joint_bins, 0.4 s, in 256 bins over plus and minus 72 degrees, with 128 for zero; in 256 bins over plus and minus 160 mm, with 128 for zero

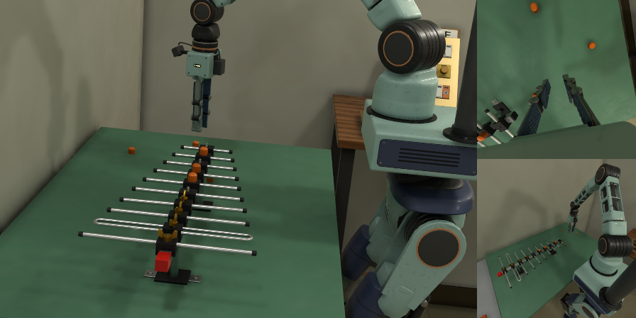R joints 39 43 15 98 -16 42 -3, 492 -239 115, 0 0 -100, -21 -98 0, 34. Torso joints 398. Base. Camera 275 1578 658, 6 -94 -33, -99 -9 8

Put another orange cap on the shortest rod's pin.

141 148 133 99 120 139 102 63 128 128 128 128
